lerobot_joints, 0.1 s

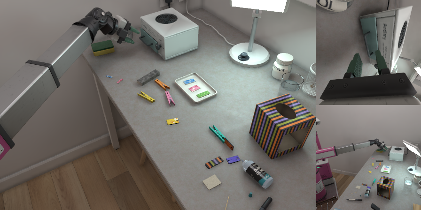R joints -86 93 212 212 -38 -56 -39, 107 1062 86, 55 55 -63, 44 46 78, 37. Camera 541 66 690, -24 69 -69, 96 28 -6
{"j1.pos": -86.0, "j2.pos": 92.6, "j3.pos": 211.5, "j4.pos": 211.5, "j5.pos": -37.7, "j6.pos": -56.1, "j7.pos": -38.8, "grip.pos": 39}

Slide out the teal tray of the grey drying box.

{"j1.pos": -85.1, "j2.pos": 91.3, "j3.pos": 219.0, "j4.pos": 219.0, "j5.pos": -38.0, "j6.pos": -54.5, "j7.pos": -37.9, "grip.pos": 24}
